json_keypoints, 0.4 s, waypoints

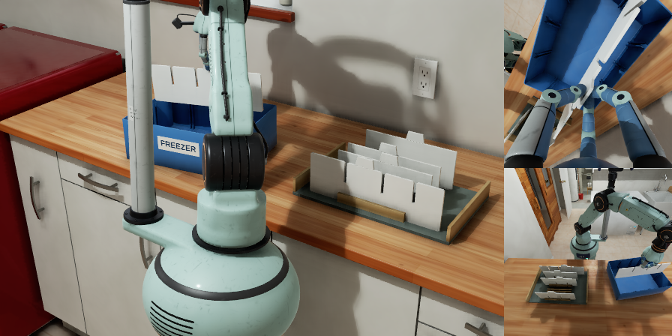R 406 405 260, -5 2 -100, 98 21 -4, 1, tips 0 -11 147, 5 5 145, -6 5 146. Base. Camera -988 -792 882, 71 54 -46, 60 -80 -2
{"arm": {"points": [412.1, 403.0, 380.0, 396.3, 402.8, 260.6, 416.5, 407.0, 259.7], "thumb": [0.0, -10.9, 146.7], "index": [5.3, 4.6, 145.1], "middle": [-5.5, 4.5, 145.7]}, "base": [0.0, 0.0, 0.000]}

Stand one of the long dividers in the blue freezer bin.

{"arm": {"points": [410.6, 411.0, 367.8, 392.0, 410.4, 248.5, 417.8, 415.9, 247.4], "thumb": [0.0, 5.8, 137.1], "index": [-11.6, -7.2, 132.5], "middle": [12.0, -7.2, 132.1]}, "base": [0.0, -0.1, 0.000]}
